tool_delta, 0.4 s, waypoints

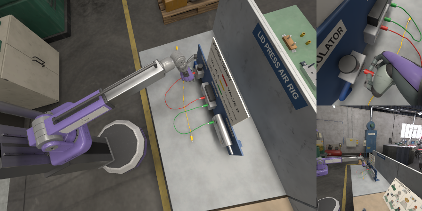R 85 900 502, 28 78 56, 19 53 -83, 0, tips 17 37 104, 21 58 104, 7 32 70, -8 29 64, -17 31 56. Base. Camera 980, -15 94 30, 99 16 0

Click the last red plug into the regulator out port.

R505499502500500500500t504516489i502484489m500500500r500500499l501500501 B500500500
